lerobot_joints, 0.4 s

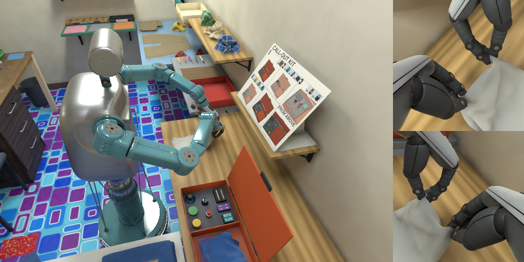R joints 71 17 -73 82 51 -63 46, 559 9 81, -15 16 -97, 93 37 -9, 0, tips 12 47 122, 23 53 125, 4 52 124. L joints 77 35 -85 88 64 -49 37, 562 99 66, -15 -16 -98, -91 41 7, 0, tips 14 -47 122, 22 -56 126, 4 -57 124. Torso joints 295. Base. Camera 234 -949 1012, 17 73 -66, 97 -23 0
{"right_j1.pos": 71.3, "right_j2.pos": 17.2, "right_j3.pos": -73.2, "right_j4.pos": 82.3, "right_j5.pos": 50.5, "right_j6.pos": -62.9, "right_j7.pos": 45.9, "right_grip.pos": 0, "right_thumb_x.pos": 12.1, "right_thumb_y.pos": 46.6, "right_thumb_z.pos": 121.7, "right_index_x.pos": 23.1, "right_index_y.pos": 52.9, "right_index_z.pos": 125.2, "right_middle_x.pos": 4.4, "right_middle_y.pos": 52.4, "right_middle_z.pos": 124.1, "left_j1.pos": 77.3, "left_j2.pos": 35.2, "left_j3.pos": -85.0, "left_j4.pos": 88.3, "left_j5.pos": 64.3, "left_j6.pos": -49.0, "left_j7.pos": 37.5, "left_grip.pos": 0, "left_thumb_x.pos": 13.8, "left_thumb_y.pos": -46.9, "left_thumb_z.pos": 121.7, "left_index_x.pos": 21.8, "left_index_y.pos": -55.9, "left_index_z.pos": 125.7, "left_middle_x.pos": 4.5, "left_middle_y.pos": -56.6, "left_middle_z.pos": 124.4, "t1.pos": 295.3, "forward.pos": 0.0, "left.pos": 0.0, "turn_left.pos": 0.0}

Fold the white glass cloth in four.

{"right_j1.pos": 70.9, "right_j2.pos": 19.2, "right_j3.pos": -73.0, "right_j4.pos": 88.5, "right_j5.pos": 49.3, "right_j6.pos": -65.8, "right_j7.pos": 49.5, "right_grip.pos": 0, "right_thumb_x.pos": 17.6, "right_thumb_y.pos": 66.6, "right_thumb_z.pos": 111.9, "right_index_x.pos": 19.4, "right_index_y.pos": 35.1, "right_index_z.pos": 116.6, "right_middle_x.pos": 4.7, "right_middle_y.pos": 45.7, "right_middle_z.pos": 120.7, "left_j1.pos": 78.2, "left_j2.pos": 38.7, "left_j3.pos": -84.3, "left_j4.pos": 96.0, "left_j5.pos": 62.7, "left_j6.pos": -52.1, "left_j7.pos": 41.7, "left_grip.pos": 0, "left_thumb_x.pos": 16.5, "left_thumb_y.pos": -51.8, "left_thumb_z.pos": 120.0, "left_index_x.pos": 20.3, "left_index_y.pos": -47.6, "left_index_z.pos": 122.1, "left_middle_x.pos": 4.8, "left_middle_y.pos": -54.1, "left_middle_z.pos": 123.2, "t1.pos": 295.3, "forward.pos": 0.0, "left.pos": -0.1, "turn_left.pos": 0.0}
